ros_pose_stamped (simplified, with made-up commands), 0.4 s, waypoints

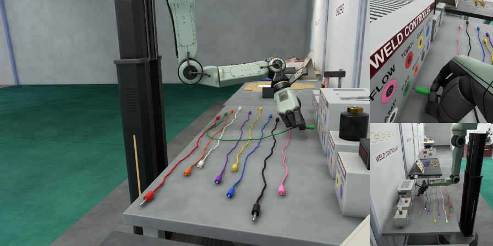R 531 -41 31, 45 6 -89, -16 -98 -14, 0, tips 22 53 128, 24 73 130, 8 54 76, -14 52 67. Base. Camera 362 -1217 364, -23 94 -25, 97 23 -5
pose: {position: {x: 0.5308, y: -0.0413, z: 0.0312}, orientation: {x: -0.968, y: 0.092, z: -0.225, w: 0.052}}
gripper: {position: 0.0000}
thumb: {thumb_x: 0.0224, thumb_y: 0.0529, thumb_z: 0.1278}
index: {index_x: 0.0243, index_y: 0.0729, index_z: 0.1297}
middle: {middle_x: 0.0080, middle_y: 0.0538, middle_z: 0.0757}
ring: {ring_x: -0.0137, ring_y: 0.0522, ring_z: 0.0670}
base: {forward: 0.0000, left: 0.0000, turn_left: 0.000}

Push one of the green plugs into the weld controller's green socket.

pose: {position: {x: 0.5371, y: -0.0390, z: 0.0313}, orientation: {x: -0.961, y: 0.068, z: -0.262, w: 0.058}}
thumb: {thumb_x: 0.0233, thumb_y: 0.0573, thumb_z: 0.1252}
index: {index_x: 0.0253, index_y: 0.0679, index_z: 0.1277}
middle: {middle_x: 0.0080, middle_y: 0.0538, middle_z: 0.0760}
ring: {ring_x: -0.0137, ring_y: 0.0515, ring_z: 0.0674}
